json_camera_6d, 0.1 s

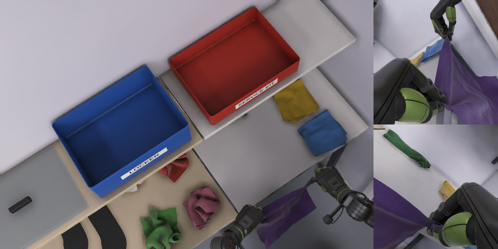R 466 196 1895, -13 2 99, -52 -85 -6, 0, tips 14 43 124, 22 52 126, 4 47 124, -13 47 122, -28 49 110. L 258 329 1863, 36 5 93, -57 80 18, 0, tips 12 -42 124, 21 -48 125, 2 -49 126, -12 -47 122, -28 -49 109. Base. Camera 1932, -10 -37 -92
{"right": {"position": [0.466, 0.196, 1.895], "rotation": [-0.841, 0.527, -0.120, -0.525, -0.850, -0.055], "gripper": 0.000, "thumb": [0.014, 0.043, 0.124], "index": [0.022, 0.052, 0.126], "middle": [0.004, 0.047, 0.124], "ring": [-0.013, 0.047, 0.122], "little": [-0.028, 0.049, 0.110]}, "left": {"position": [0.258, 0.329, 1.863], "rotation": [0.735, 0.600, -0.316, -0.575, 0.798, 0.178], "gripper": 0.000, "thumb": [0.012, -0.042, 0.124], "index": [0.021, -0.048, 0.125], "middle": [0.002, -0.049, 0.126], "ring": [-0.012, -0.047, 0.122], "little": [-0.028, -0.049, 0.109]}, "base": [0.000, 0.000, 0.000]}

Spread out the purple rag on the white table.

{"right": {"position": [0.466, 0.197, 1.896], "rotation": [-0.841, 0.528, -0.120, -0.525, -0.849, -0.054], "gripper": 0.000, "thumb": [0.018, 0.071, 0.110], "index": [0.019, 0.033, 0.118], "middle": [0.005, 0.042, 0.121], "ring": [-0.013, 0.047, 0.122], "little": [-0.028, 0.050, 0.110]}, "left": {"position": [0.257, 0.331, 1.865], "rotation": [0.737, 0.599, -0.314, -0.575, 0.799, 0.175], "gripper": 0.000, "thumb": [0.018, -0.071, 0.111], "index": [0.019, -0.033, 0.118], "middle": [0.005, -0.039, 0.121], "ring": [-0.012, -0.047, 0.122], "little": [-0.027, -0.049, 0.109]}, "base": [0.000, 0.000, 0.000]}
